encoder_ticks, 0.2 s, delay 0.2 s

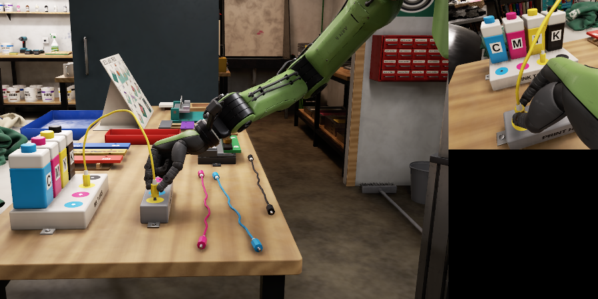R joints -16 47 102 -46 114, 478 -455 73, 61 19 -77, 33 -94 3, 3, tips 16 34 124, 16 60 126, 7 45 63, -10 43 56. Torso joints 815. Base. Camera 1041 337 388, -67 -70 -24, -72 69 1
1869,2584,3206,1519,3345,3,16,34,124,16,60,126,7,45,63,-10,43,56,815,0,0,2048

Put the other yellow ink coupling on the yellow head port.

1869,2581,3194,1539,3334,0,19,61,113,21,32,113,7,45,63,-10,43,56,815,0,0,2048
